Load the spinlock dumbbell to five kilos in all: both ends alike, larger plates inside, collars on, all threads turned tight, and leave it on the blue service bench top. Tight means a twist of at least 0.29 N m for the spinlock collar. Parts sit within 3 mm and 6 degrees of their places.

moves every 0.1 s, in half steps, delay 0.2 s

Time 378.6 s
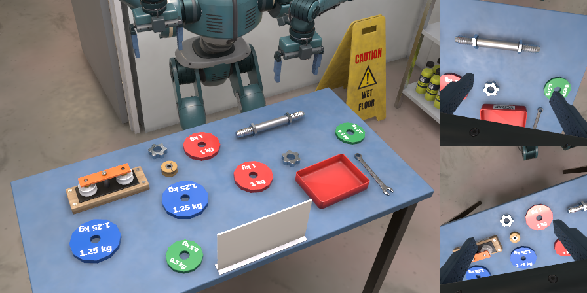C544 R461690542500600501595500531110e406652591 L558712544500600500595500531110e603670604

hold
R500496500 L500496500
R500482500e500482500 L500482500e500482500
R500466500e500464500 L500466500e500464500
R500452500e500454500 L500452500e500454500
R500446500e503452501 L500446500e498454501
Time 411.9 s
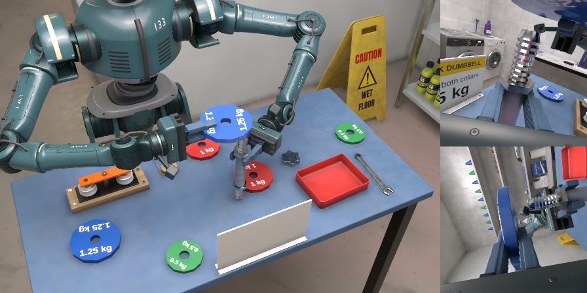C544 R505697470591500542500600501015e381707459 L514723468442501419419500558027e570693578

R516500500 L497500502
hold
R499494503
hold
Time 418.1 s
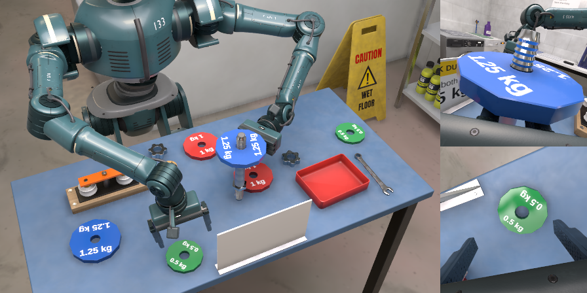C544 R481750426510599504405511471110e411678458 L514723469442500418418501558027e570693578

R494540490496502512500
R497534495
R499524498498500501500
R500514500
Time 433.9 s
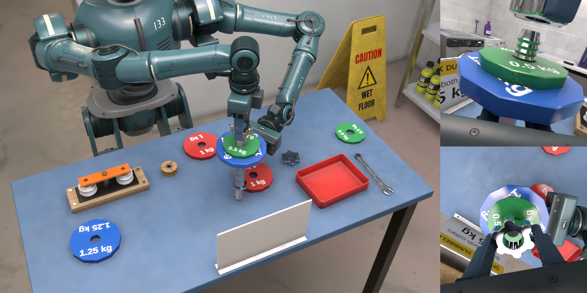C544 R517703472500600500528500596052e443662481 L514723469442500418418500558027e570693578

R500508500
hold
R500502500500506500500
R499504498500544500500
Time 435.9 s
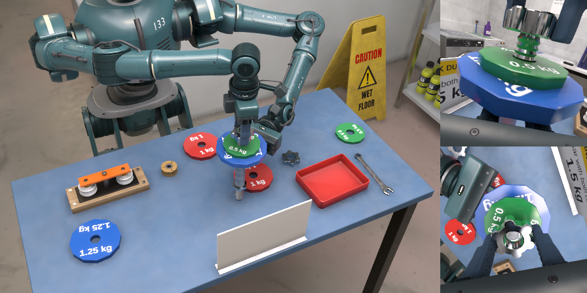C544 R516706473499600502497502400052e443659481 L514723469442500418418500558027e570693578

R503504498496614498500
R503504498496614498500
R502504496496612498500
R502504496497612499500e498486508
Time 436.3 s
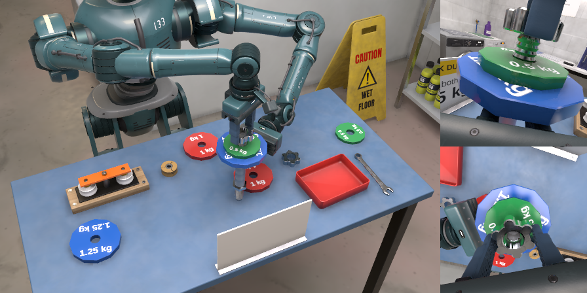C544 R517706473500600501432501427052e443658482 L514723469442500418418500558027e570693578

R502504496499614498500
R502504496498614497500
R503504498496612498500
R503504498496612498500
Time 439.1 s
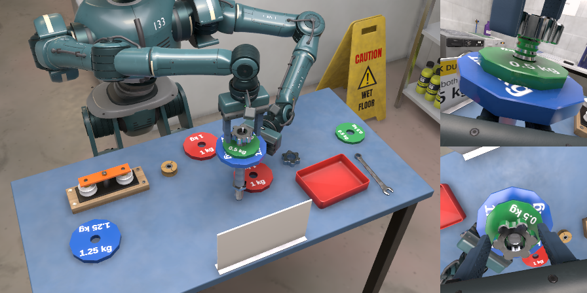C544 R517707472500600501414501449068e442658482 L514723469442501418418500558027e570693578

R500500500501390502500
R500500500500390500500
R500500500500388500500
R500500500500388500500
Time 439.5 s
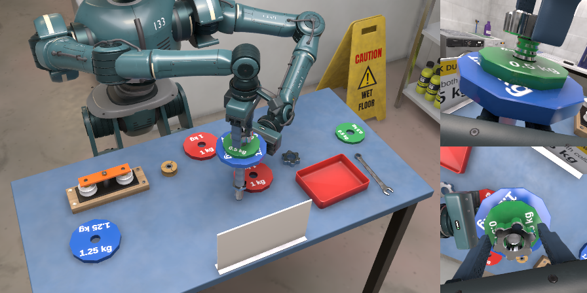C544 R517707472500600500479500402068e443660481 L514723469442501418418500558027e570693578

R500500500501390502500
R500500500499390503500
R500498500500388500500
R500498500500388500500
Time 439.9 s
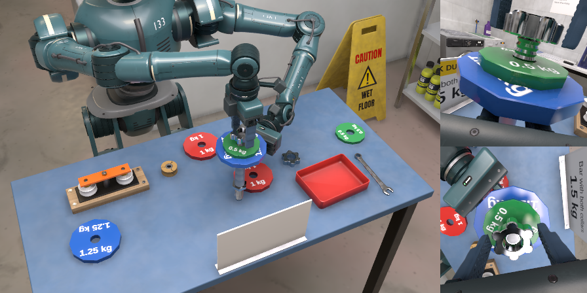C544 R517707472500600501549501413068e443661481 L514723469442501418418500558027e570693578

R499500498501390502500
R500500500499390503500
R500500500500388500500
R500500500500388500500
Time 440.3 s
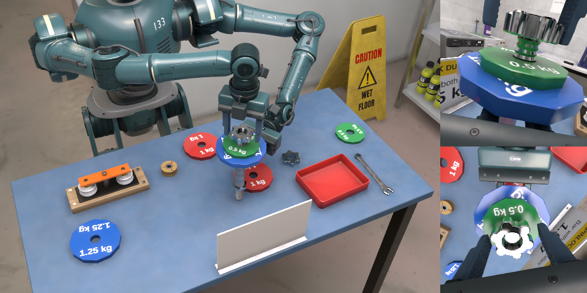C544 R517706472500600501599500486068e443662480 L514723469442501418418500558027e570693578

R500500500500390500500
R501498502499390503500
R500498500499388503500
R500500500501396502500
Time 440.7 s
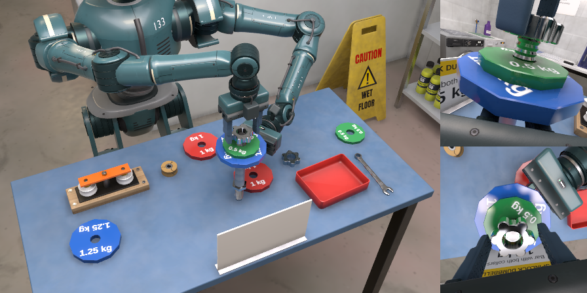C544 R517706472501600501578499563068e443663480 L514723469442501418418500558027e570693578

R499500498500436500500
R500500500500476500500
hold
R500500500500500500464
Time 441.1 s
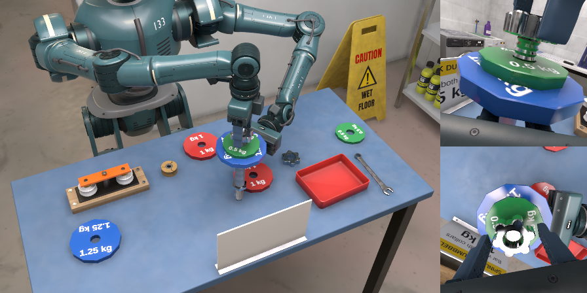C544 R517706472500600500529500596068e443664480 L514723469442501418418500558027e570693578

hold
hold
hold
R500500500500508500500
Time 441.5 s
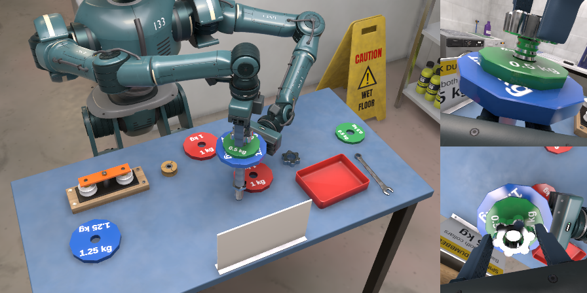C544 R517706472500600501528499596058e443664480 L514723469442501418418500558027e570693578

R500500500500546500500
R500502500500588500500
R500502500499608498500
R500502500499610498500
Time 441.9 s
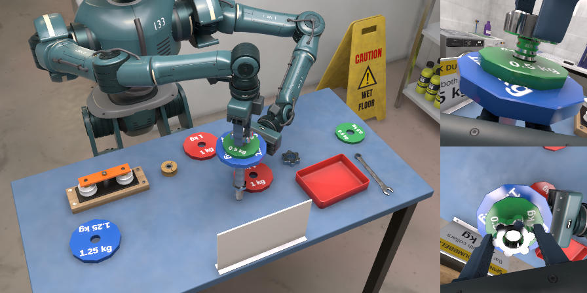C544 R517706472500600501549500587058e443663480 L514723469442501419419500558027e570693578

R502502499501610497500
R503502501501610497500e499488503
R503502501501612497500
R504502502500612496500
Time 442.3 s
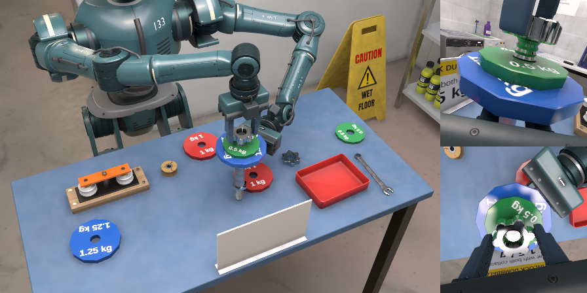C544 R517706472499600500597501524058e443662481 L514723469442501419419500558027e570693578

R503502501500612496500
R504502500498610497500
R504502500498610497500
R504502500497610495500
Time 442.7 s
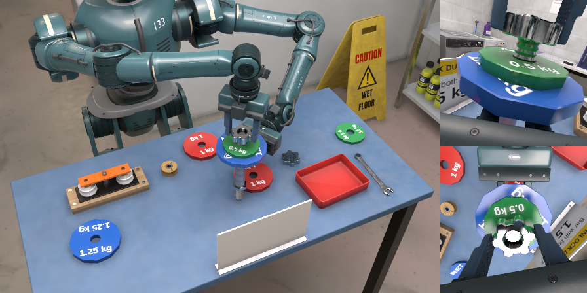C544 R516706472499600501584502445058e444661481 L514723469442500419419500558027e570693578

R504502500497612495500
R503502498497612495500
R503502498496612498500
R503502498496612498500
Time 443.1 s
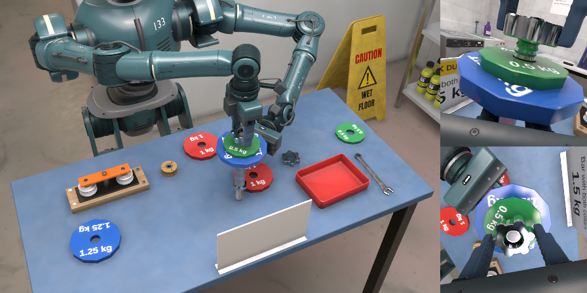C544 R516707473499600502517502401058e443660481 L514723469442500418418500558027e570693578

R503502498496612498500
R502502496496612498500
R502502496497610499500
R501502497497610499500
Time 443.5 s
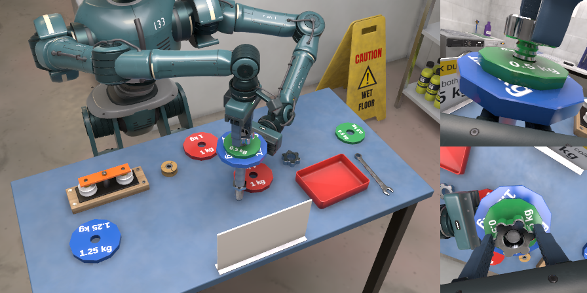C544 R517707473500600501439501421058e443658482 L514723469442500418418500558027e570693578

R501502497497612499500
R501502497499612498500
R502502496499612498500
R502502496499610498500e500486507
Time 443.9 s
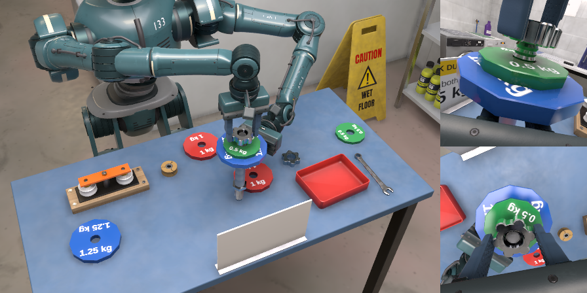C544 R517707473500600501400500491058e443657482 L514723468442501418418500558027e570693578

R502502499498612497500
R501502497498612497500
R502502496498612497500
R502502496498604497500
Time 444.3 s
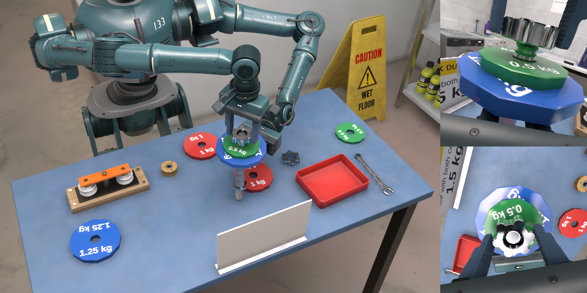C544 R517707473499600501425499567058e443654484 L514723469442501418418501558027e570693578

R502500496496566498500
hold
R501500497497504499500
R501500497
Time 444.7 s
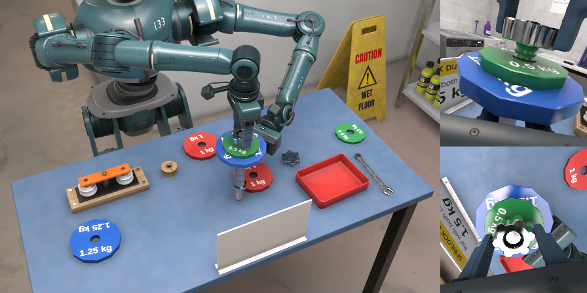C544 R517707473500600502476498597058e443654484 L514723469442501419419501558027e570693578

hold
R501500497497500499511
hold
hold
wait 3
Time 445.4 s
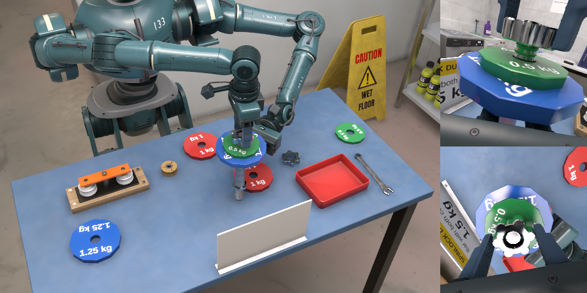C544 R517707472500600501476499597065e443654484 L514723469442501419419500558027e570693578

R500500500500492500500
R500500500500454500500
R500500500500414500500
R500500500498392501500
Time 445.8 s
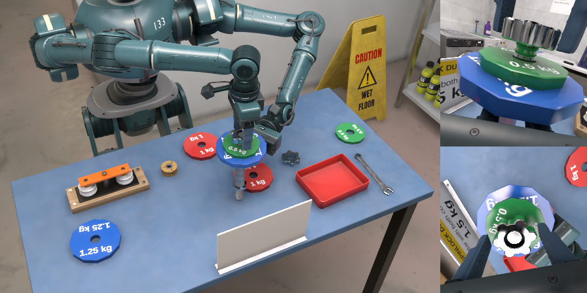C544 R517707472500600501471499596069e443654484 L514723469442501419419500558027e570693578

R500502500498388501500
R501502502501390502500
R500500500501390502500
R500500500500388500500
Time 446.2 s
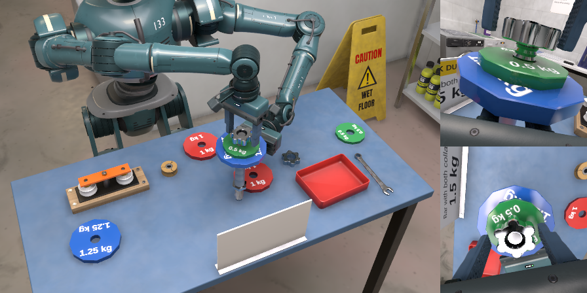C544 R517707472500600500417500556069e443655483 L514723469442501418418500558027e570693578

R500500500500388500500
R500500500499390503500
R500500500498390501500
R501500502500388500500
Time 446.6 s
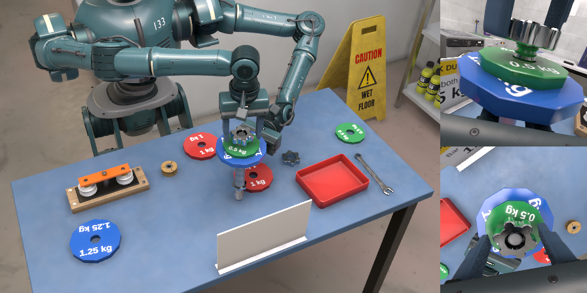C544 R517707472500600501405500467069e443658482 L514723469442501418418500558027e570693578

R500500500501388502500
R499500498501390502500
R500500500500390500500
R500500500500388500500
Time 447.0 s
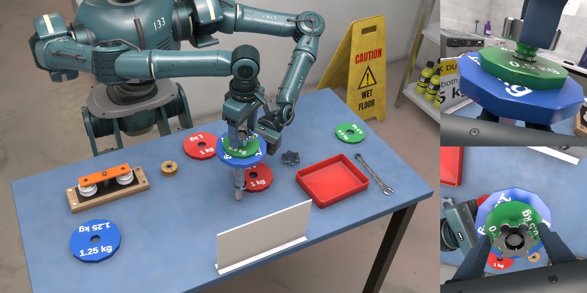C544 R517707472500600500450500413069e443659481 L514723469442501418418500558027e570693578

R500500500499388503500
R500500500499390503500
R500500500500390500500
R500500500500388500500
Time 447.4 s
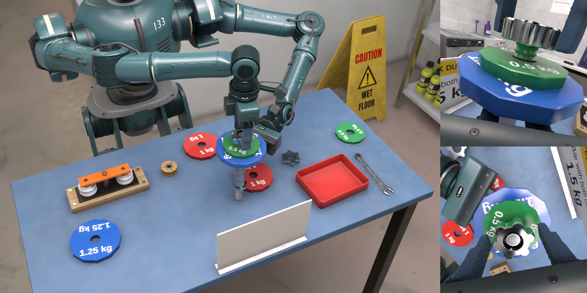C544 R517707472500600500530500405069e443661481 L514723469442501418418500558027e570693578

R500500500501388502500
R500500500501388502500
R500500500501390502500
R500500500500390500500
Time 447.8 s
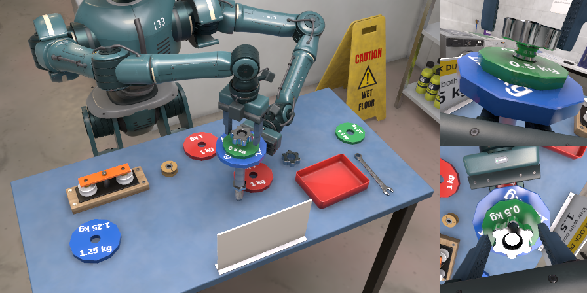C544 R517707472500600500594500467069e443662480 L514723469442501418418500558027e570693578

R500500500500388500500
R500500500498388501500
R500500500499390503500
R500500500499390503500
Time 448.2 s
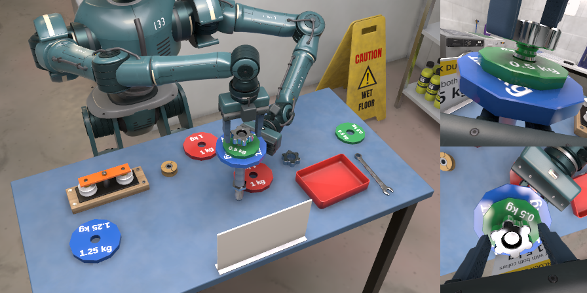C544 R517707472501600501589499546069e443663480 L514723469442501418418500558027e570693578

R500500500501396502500
R500502500500434500500
R500502500500476500500
hold
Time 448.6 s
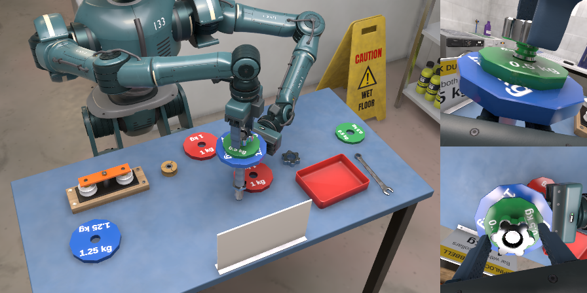C544 R517707472500600501532500595069e443664480 L514723469442501418418500558027e570693578

R500498500500500500464
hold
hold
hold
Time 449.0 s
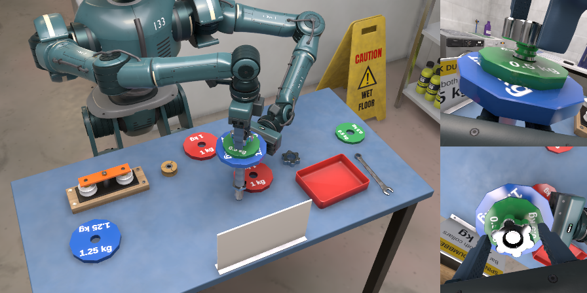C544 R517707472500600500527500596061e443664480 L514723469442501418418500558027e570693578

hold
hold
R500500500500508500500
R500502500500546500500
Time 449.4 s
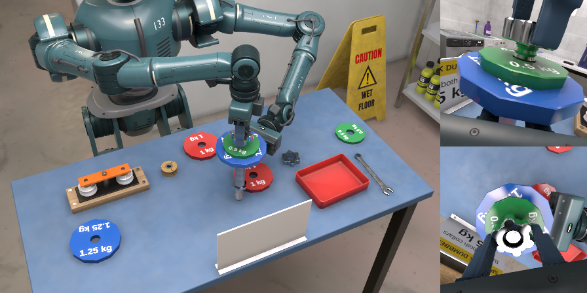C544 R517707472500600500528500596052e443664480 L514723469442501419419500558027e570693578

R500502500500588500500
R500502500499608498500
R500502500501610497500
R500502500501610497500
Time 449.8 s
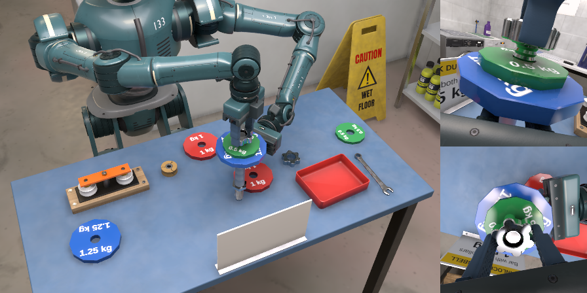C544 R517707472500600500565500576052e443664480 L514723469442500419419500558027e570693578

R501502502501612497500
R504502502501612497500e497490502
R504502502500612496500
R503502501500610496500
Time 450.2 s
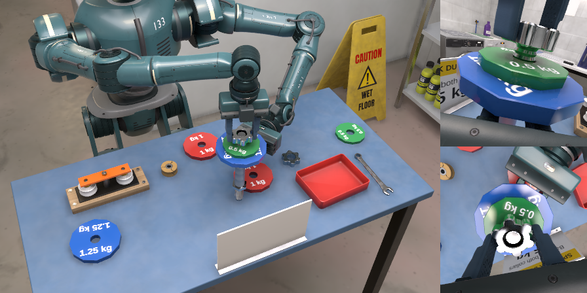C544 R516708472499600500600501504052e443663480 L514723469442500419419501558027e570693578

R503502501500610496500
R504502500500612496500
R504502500497612495500
R506502499497612495500
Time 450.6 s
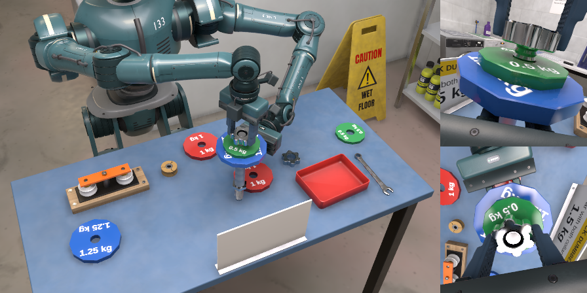C544 R516708472498600501563502422052e443661481 L514723469442500419419500558027e570693578

R506502499497612495500
R505502497498610497500
R503502498496610498500
R503502498496612498500
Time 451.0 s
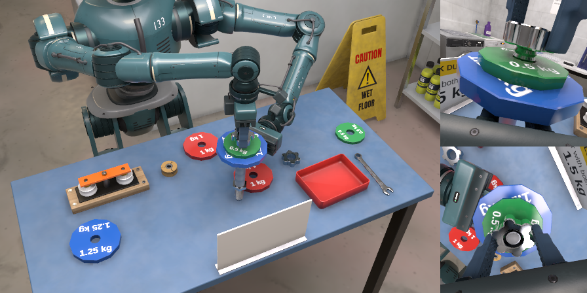C544 R517708473499600502486501401052e443660481 L514723469442500418418500558027e570693578

R502502496496612498500
R502502496496612498500
R502502496496612498500
R502502496499612498500e500486507
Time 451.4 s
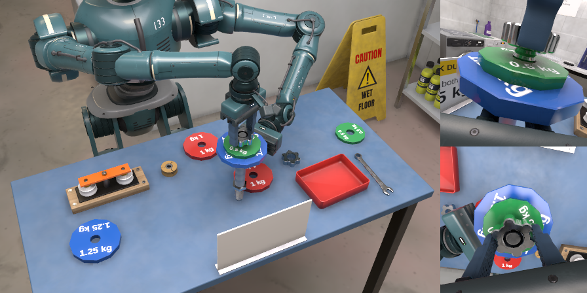C544 R517708473500600501418500443052e443659481 L514723468442501418418500558027e570693578

R502502496499612498500
R502502496499612498500
R502502496498612497500
R502502496498612497500
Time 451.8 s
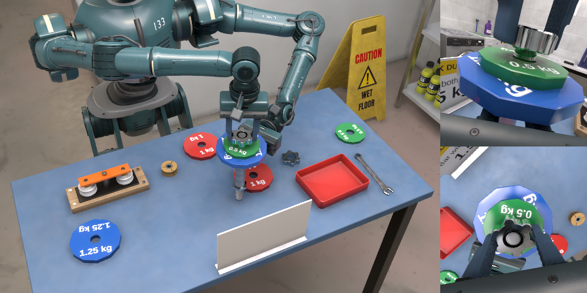C544 R517708473499600501402499521052e443657483 L514723468442501418418500558027e570693578

R502502496498612497500
R502502496496612498500
R502502496496604498500
R501502495496566498500
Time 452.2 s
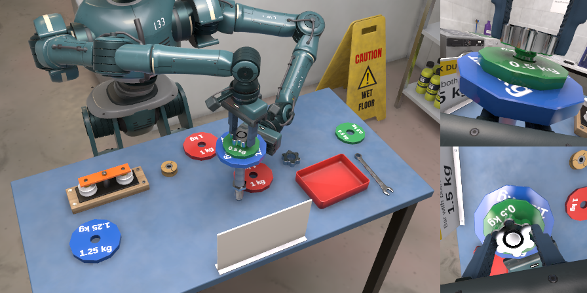C544 R517709473499600501449498586052e443655484 L514723469442501418418501558027e570693578

hold
hold
R501500497497500499500
hold
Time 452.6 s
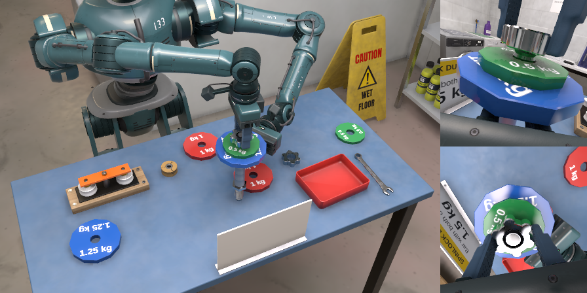C544 R517709473500600502476498597052e443654484 L514723469442501419419500558027e570693578

hold
R501500497497500499516
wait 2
R500500500
R500500500499492498500
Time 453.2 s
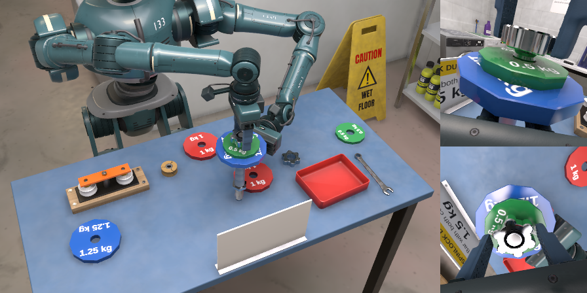C544 R517709472500600501476499597068e443654484 L514723469442501419419500558027e570693578

R500500500500454500500
R500500500500414500500
R501502502501394502500
R500500500499388503500
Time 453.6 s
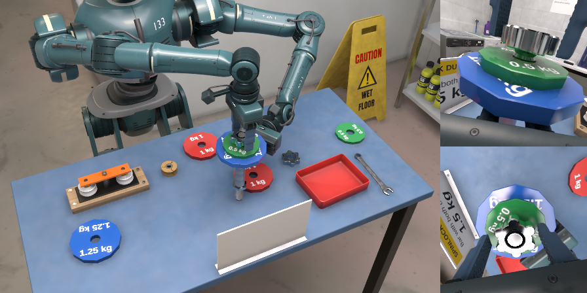C544 R517709472500600501455500589068e443654484 L514723469442501418418500558027e570693578

R500500500498388501500
R498500501500388500500
R498502501501388502500
R500500500501390502500
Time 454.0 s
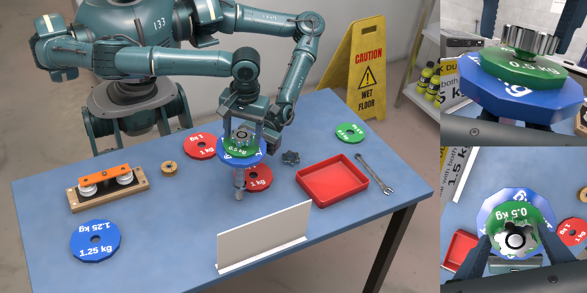C544 R517709472500600500404500528068e443656483 L514723469442501418418500558027e570693578

R502500499500390500500
R500500500500388500500
R500500500500390500500
R500500500498390501500
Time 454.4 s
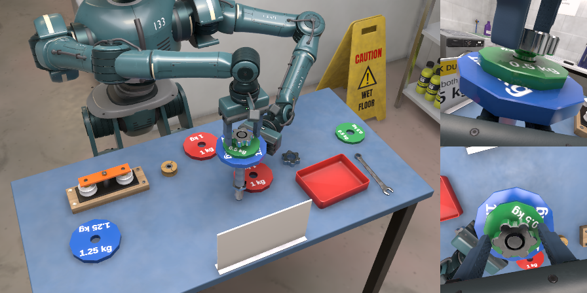C544 R517709472500600500414501449068e443659481 L514723469442501418418500558027e570693578

R500500500498388501500
R500500500501388502500
R500500500501390502500
R500500500501390502500
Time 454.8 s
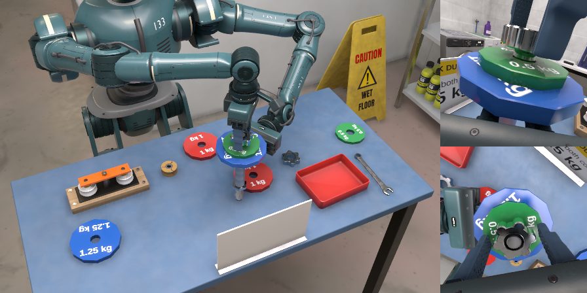C544 R517709472500600500479500402068e442660481 L514723469442501418418500558027e570693578

R500500500500390500500
R500500500500388500500
R499500498498388501500
R500500500499390503500
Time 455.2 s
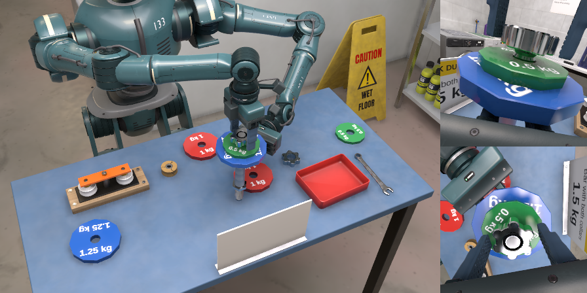C544 R517709472501600501566500424068e443662480 L514723469442501418418500558027e570693578

R500500500499390503500
R500500500501388502500
R500500500501388502500
R500500500500390500500
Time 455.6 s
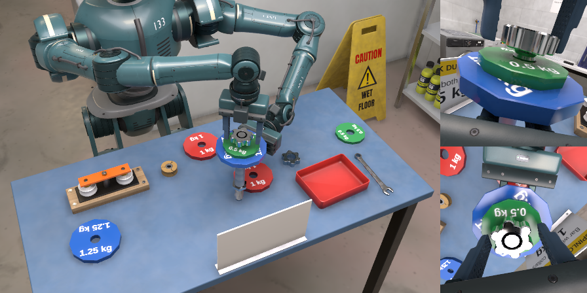C544 R517709472500600500599500486068e443663480 L514723469442501418418500558027e570693578

R500500500500390500500
R500500500501388502500
R500502500499388503500
R500500500498396501500
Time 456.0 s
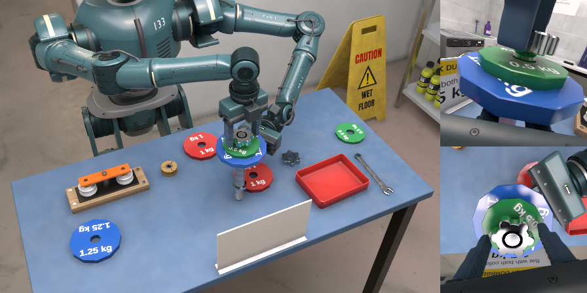C544 R517709472500600501570499571068e443664479 L514723469442501418418500558027e570693578

R500500500500434500500
hold
R500500500
R500500500500500500464
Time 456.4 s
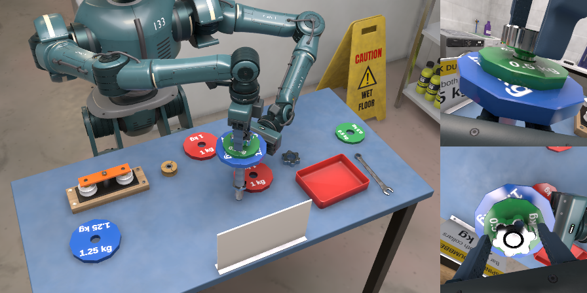C544 R517709472500600500528499596068e443665479 L514723469442501418418500558027e570693578

hold
hold
hold
R500500500500508500500
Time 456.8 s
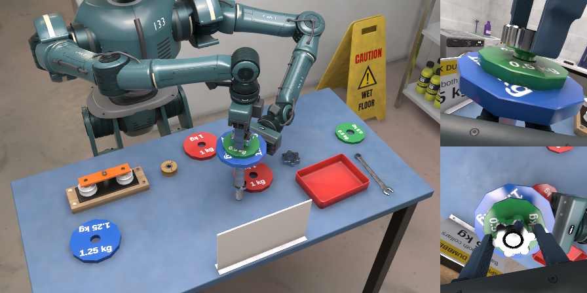C544 R517709472500600500528499596058e443665479 L514723469442501418418500558027e570693578

R500500500500546500500
R500500500500588500500
R500500500499608498500
R500500500499610498500
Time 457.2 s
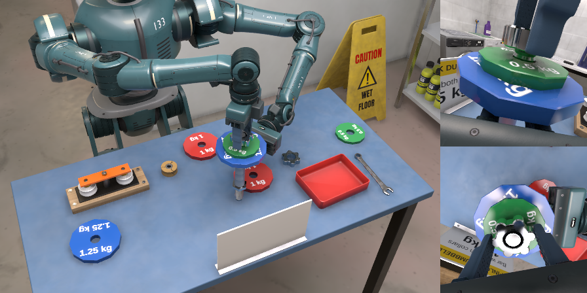C544 R517709472500600500557500582058e443665479 L514723469442501419419500558027e570693578

R500500500501610497500
R501500502501612497500
R503500501501612497500e497488502
R503500501500610496500
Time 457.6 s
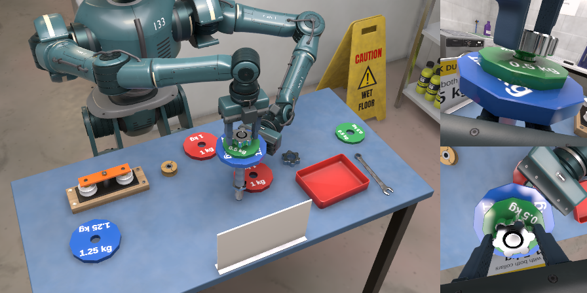C544 R517709472499600500597501524058e443664480 L514723469442501419419501558027e570693578

R503500501500610496500
R503500501498612497500
R504500500498612497500
R504500500497612495500
